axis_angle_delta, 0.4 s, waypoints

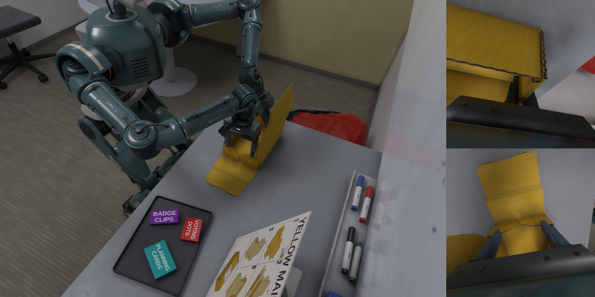R 516 -75 822, 0 1 -100, -100 3 0, 81. L 547 135 777, 54 -2 -84, 4 100 0, 9. Base. Camera 773 -711 1531, -31 62 -72, 88 47 3

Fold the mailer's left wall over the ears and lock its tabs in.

right position: 0.0 0.0 -1.9; rotation: -0.98 -0.13 -0.17 0.4; gripper: 8.2
left position: 0.3 0.3 -0.4; rotation: 0.55 0.84 -0.01 0.5; gripper: 2.4
base: 0.0 0.0 0.0
